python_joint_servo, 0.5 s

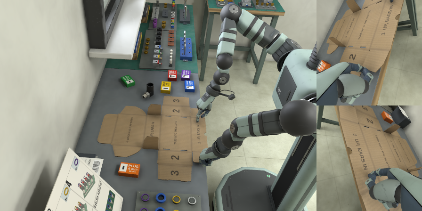R joints 118 28 48 129 42 20 -26, 391 -97 22, -19 -9 -98, 87 45 -21, 0, tips 27 65 79, 23 89 103, 5 34 54, -8 32 50. L joints 137 36 20 131 25 10 -43, 391 209 34, -23 12 -97, -86 44 26, 0, tips 27 -65 79, 19 -88 104, 4 -34 54, -8 -32 50. Torso joints 654. Base. Camera 585 908 936, 2 -76 -66, -100 -6 3
right.servo_j([2.054, 0.488, 0.837, 2.258, 0.739, 0.348, -0.456])
right.gripper.move(0.000)
right.move_thumb(0.027, 0.065, 0.079)
right.move_index(0.023, 0.089, 0.103)
right.move_middle(0.005, 0.034, 0.054)
right.move_ring(-0.008, 0.032, 0.050)
left.servo_j([2.385, 0.630, 0.346, 2.288, 0.440, 0.171, -0.754])
left.gripper.move(0.000)
left.move_thumb(0.027, -0.065, 0.079)
left.move_index(0.019, -0.088, 0.104)
left.move_middle(0.004, -0.034, 0.054)
left.move_ring(-0.008, -0.032, 0.050)
torso.move(0.654)
base.move(0.000, 0.000, 0.000)

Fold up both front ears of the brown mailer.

right.servo_j([2.034, 0.466, 0.830, 2.220, 0.746, 0.303, -0.465])
right.move_index(0.027, 0.096, 0.100)
right.move_ring(-0.008, 0.032, 0.049)
left.servo_j([2.459, 0.559, 0.418, 2.308, 0.469, 0.088, -0.642])
left.move_index(0.031, -0.096, 0.100)
left.move_ring(-0.008, -0.031, 0.050)
torso.move(0.653)
